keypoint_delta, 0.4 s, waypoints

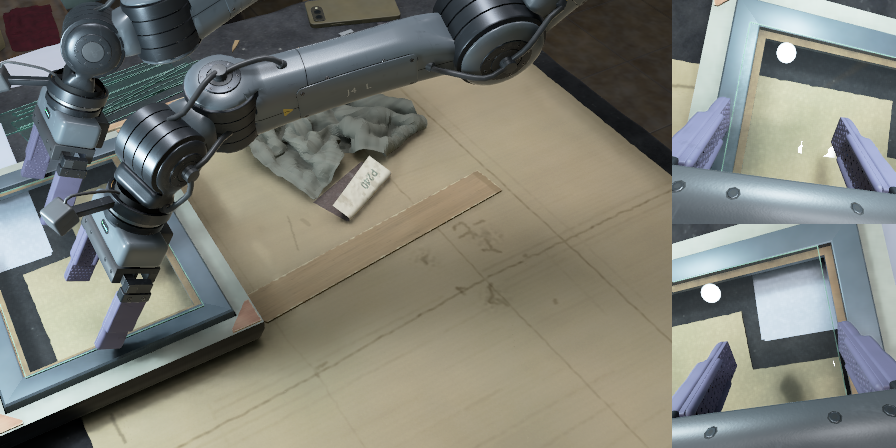R -363 724 772, -42 86 -28, -47 6 88, 94. L -264 722 591, -45 87 -22, -49 -3 87, 94. Base. Camera 795, 0 71 70, 100 0 0

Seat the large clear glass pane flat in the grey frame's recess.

R502509498504497493501503491 L497506507501500501499500500 B500500500
